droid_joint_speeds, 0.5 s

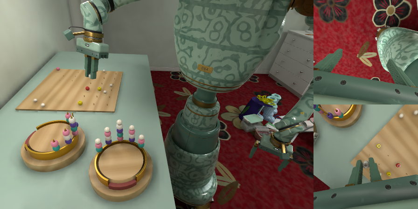R joints 28 68 -38 121 87 -96 70, 404 -349 972, 25 1 -97, 3 -100 0, 17. L joints -36 35 -15 96 35 -57 37, 88 354 655, -1 1 -100, 0 -100 -1, 110. Torso joints 411. Base. Camera 803 160 1282, -72 -39 -57, -53 85 8

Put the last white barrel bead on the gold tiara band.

[0.56, -0.75, -0.18, -0.76, 0.05, -0.31, -0.70, 1.00, 0.00, 0.00, 0.00, 0.00, 0.00, 0.00, 0.00, 0.00, 0.000, 0.000, 0.000, 0.000]
